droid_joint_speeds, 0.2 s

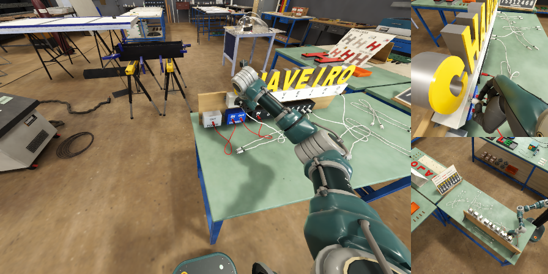R joints 68 43 -51 83 37 -99 131, 685 -310 156, 53 22 -82, -6 -95 -29, 1, tips 17 34 107, 19 55 109, 7 45 63, -10 43 56, -22 42 51. Torso joints 645. Base. Head -11 46. Camera 131 -20 548, 68 -14 -72, -20 -98 0

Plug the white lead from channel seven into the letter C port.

[0.02, -0.04, -0.01, -0.08, -0.02, 0.03, -0.03, 1.00, 0.000, 0.000, 0.000, 0.000, 0.000, 0.000, 0.000, 0.000, 0.000, 0.000, 0.000, 0.000, 0.000, 0.000, 0.000, 0.000, 0.000, 0.000, 0.00, 0.00, 0.00]
